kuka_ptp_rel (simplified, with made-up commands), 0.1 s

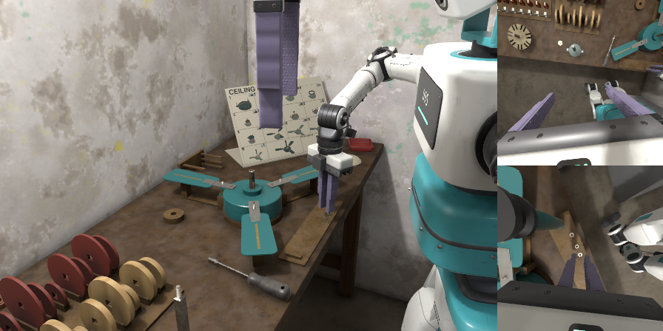R joints 80 70 -105 132 -109 75 21, 312 -272 50, 0 0 -100, -70 72 0, 20. L joints -18 140 53 91 -40 106 -139, 362 252 493, 0 0 -100, 0 -100 0, 128. Torso joints 376. Base. Camera 289 736 626, 21 -89 -41, -97 -22 -3

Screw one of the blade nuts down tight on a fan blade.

R: PTP_REL {A1 -0.79, A2 -0.33, A3 -0.36, A4 -0.53, A5 -0.90, A6 -0.71, A7 0.12}
